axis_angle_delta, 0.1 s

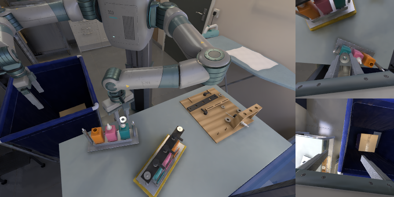R 565 -341 229, 0 0 -100, -70 -71 0, 128. L 546 155 219, 0 0 -100, 85 -53 0, 36. Base. Camera 865 381 789, -64 -20 -74, -30 95 1

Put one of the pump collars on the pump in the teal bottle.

right position: 0.0 0.0 0.0
left position: -0.7 -1.1 -3.8; gripper: 3.0
base: 0.0 0.0 0.0
